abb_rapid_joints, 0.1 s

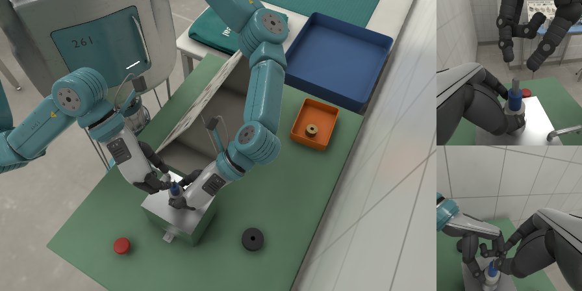R joints 51 13 -47 115 20 -99 81, 492 -11 248, 11 44 -89, 97 -25 0, 8, tips 16 30 125, 15 64 126, 6 44 74. L joints 67 22 -70 65 111 -60 -12, 497 5 159, -51 -40 -76, -62 78 0, 14, tips 15 -27 124, 15 -67 126, 7 -45 63. Torso joints 400. Base. Camera 798 -51 840, -46 24 -85, 48 88 -1
T_ROB_R: MoveAbsJ [50.8,13.5,-46.5,115.2,19.8,-98.7,80.7], vmax, fine, tool0;
T_ROB_R: g_MoveTo 8.4;
T_ROB_R: Set_thumb [15.7,30.2,124.6];
T_ROB_R: Set_index [15.4,63.7,125.5];
T_ROB_R: Set_middle [6.4,43.6,74.1];
T_ROB_L: MoveAbsJ [67.3,21.7,-69.6,64.7,110.6,-60.2,-12.1], vmax, fine, tool0;
T_ROB_L: g_MoveTo 14.3;
T_ROB_L: Set_thumb [15.0,-26.7,124.2];
T_ROB_L: Set_index [15.2,-67.4,125.6];
T_ROB_L: Set_middle [6.8,-44.6,63.0];
Set_torso [399.8];
Set_base [0.0,0.0,0.0];

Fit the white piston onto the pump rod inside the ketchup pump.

T_ROB_R: MoveAbsJ [50.4,13.3,-47.0,115.0,19.2,-98.2,80.9], vmax, fine, tool0;
T_ROB_R: g_MoveTo 8.5;
T_ROB_R: Set_thumb [15.5,29.8,124.6];
T_ROB_R: Set_index [15.2,63.9,125.5];
T_ROB_R: Set_middle [6.3,43.2,73.9];
T_ROB_L: g_MoveTo 0.1;
T_ROB_L: Set_thumb [16.3,-42.5,120.4];
T_ROB_L: Set_index [17.3,-51.5,121.3];
T_ROB_L: Set_middle [6.8,-44.6,62.9];
